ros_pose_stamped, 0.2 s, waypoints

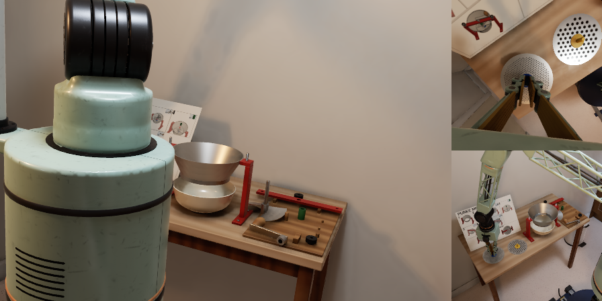R 628 485 74, 1 1 -100, -71 -71 -1, 10. Camera -732 -500 623, 91 31 -28, 35 -93 11
pose: {position: {x: 0.6276, y: 0.4851, z: 0.0737}, orientation: {x: -0.924, y: 0.382, z: -0.005, w: 0.005}}
gripper: {position: 0.0105}

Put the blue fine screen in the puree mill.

pose: {position: {x: 0.6297, y: 0.4599, z: 0.1267}, orientation: {x: -0.924, y: 0.382, z: -0.001, w: 0.000}}
gripper: {position: 0.0003}
